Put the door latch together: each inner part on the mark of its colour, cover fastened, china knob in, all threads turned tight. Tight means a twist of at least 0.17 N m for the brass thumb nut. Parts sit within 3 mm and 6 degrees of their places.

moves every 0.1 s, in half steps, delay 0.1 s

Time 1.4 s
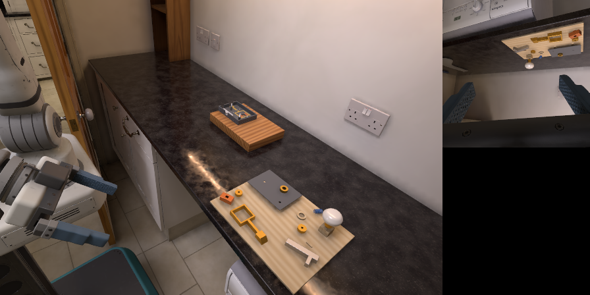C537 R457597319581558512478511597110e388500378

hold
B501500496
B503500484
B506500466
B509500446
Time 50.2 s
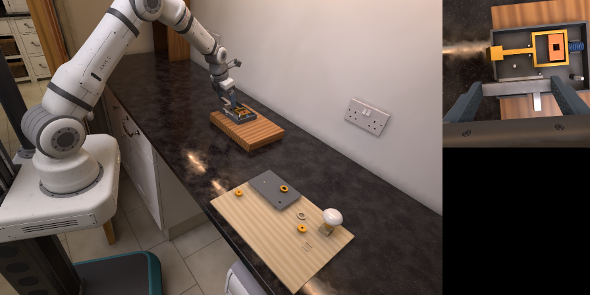C537 R516639510528594520557500418087e449532441

R500520500
R498518499
R498520499
R500520500
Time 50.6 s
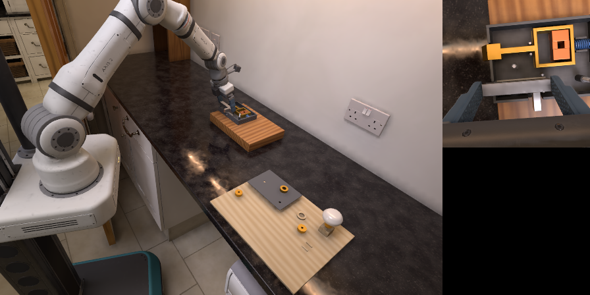C537 R516644510528594519557500418087e450534442

R500518500
hold
hold
R498502499500500500510
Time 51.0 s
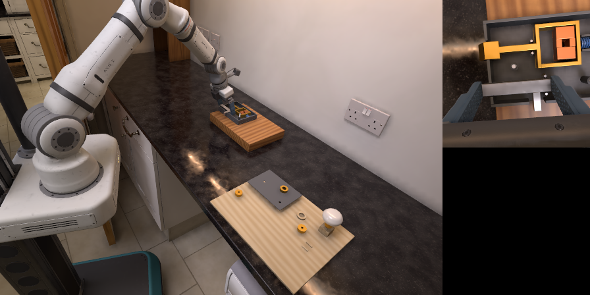C537 R516647510528594520557500418087e451536443

R500502500500500500508
hold
R500500500
hold
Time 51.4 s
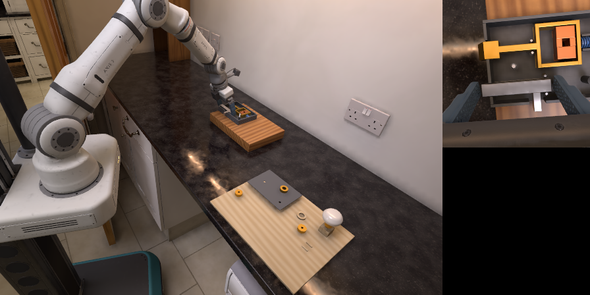C537 R516648511528594520557500418095e451536443

hold
hold
R494478495
R488454488
R494436475
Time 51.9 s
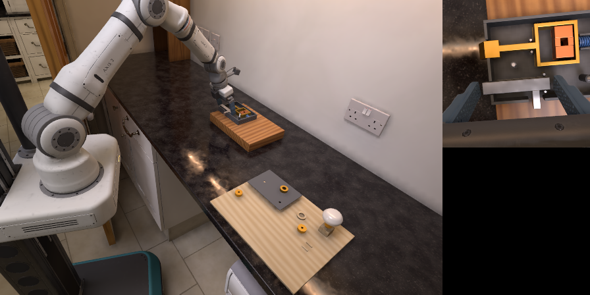C537 R516645510528594520557500418095e450535443

R508438460500498500500
R524456436499494502500
R534478414499490502460
R538490401500490500460
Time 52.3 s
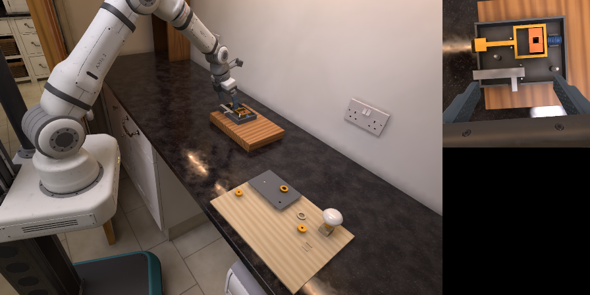C537 R518634499527594520560500420095e448527434

R541492400500490500460
R540492402497490501460
R539494403497488501465
R538494401500488500500
